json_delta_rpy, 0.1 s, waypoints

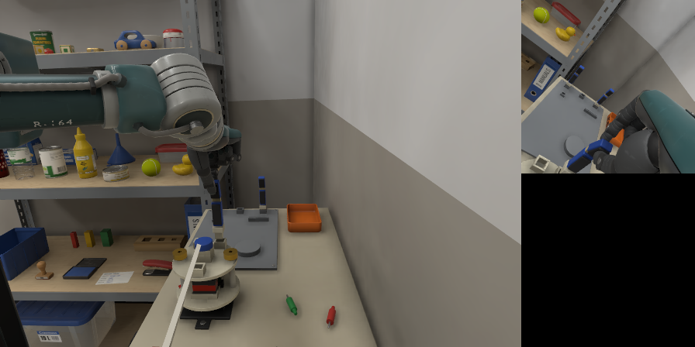R 452 -268 222, 11 28 -95, 34 89 30, 4, tips 15 32 124, 16 58 126, 7 45 63, -10 42 56, -22 42 51. Base. Camera 389 -794 397, 26 92 -30, 96 -29 -4

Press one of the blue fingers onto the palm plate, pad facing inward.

{"arm": {"position": {"x": -0.6, "y": 0.9, "z": -2.6}, "rotation": {"roll": 0.5, "pitch": -0.5, "yaw": -0.7}, "grip": 0.00, "thumb": {"thumb_x": 0.8, "thumb_y": 7.9, "thumb_z": -2.6}, "index": {"index_x": 1.2, "index_y": -8.1, "index_z": -3.4}, "middle": {"middle_x": 0.0, "middle_y": 0.0, "middle_z": -0.2}, "ring": {"ring_x": 0.3, "ring_y": -0.1, "ring_z": 0.5}, "little": {"little_x": 0.5, "little_y": -0.3, "little_z": 0.4}}, "base": {"forward": -0.2, "left": 0.1, "turn_left": 0.0}}
